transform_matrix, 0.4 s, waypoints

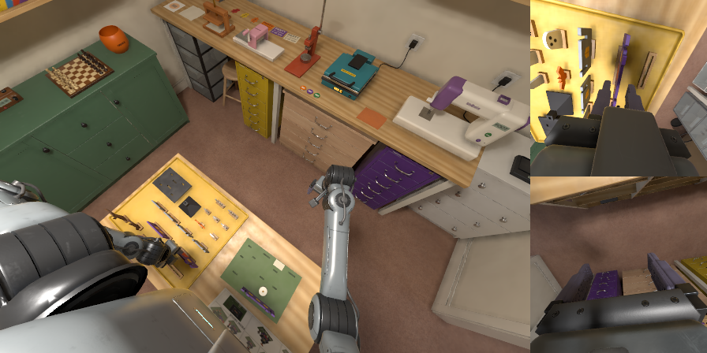R 531 12 311, 0 0 -100, 0 100 0, 94. L -6 361 143, 0 0 -100, -100 0 0, 28. Base. Head 39 66. Camera 206 37 1055, 32 26 -91, 63 -78 0
right matrix: -1.000 0.000 0.000 0.531 0.000 1.000 0.001 0.012 0.000 0.001 -1.000 0.311; gripper: 0.094
left matrix: 0.000 -1.000 -0.001 -0.006 -1.000 0.000 -0.001 0.361 0.001 0.001 -1.000 0.143; gripper: 0.028
base: 0.000 0.000 0.000
head: 0.676 1.151

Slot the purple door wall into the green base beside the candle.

right matrix: -1.000 0.000 0.000 0.531 0.000 1.000 0.000 0.011 0.000 0.000 -1.000 0.311
left matrix: 0.001 -1.000 -0.001 -0.007 -1.000 -0.001 0.000 0.364 0.000 0.001 -1.000 0.089
